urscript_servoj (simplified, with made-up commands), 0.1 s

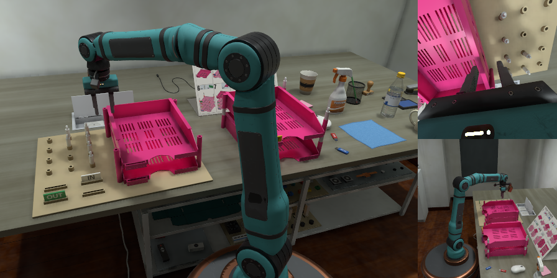R joints -29 7 95 0 78 37, 643 316 176, -1 -1 -100, 14 99 -1, 42. Camera -483 514 734, 75 -41 -52, -46 -89 4
servoj([-0.4997, 0.1200, 1.6650, -0.0057, 1.3622, 0.6400])
rq_move(158)

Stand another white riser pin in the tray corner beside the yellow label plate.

servoj([-0.5571, 0.2247, 1.5596, -0.0004, 1.3584, 0.6963])
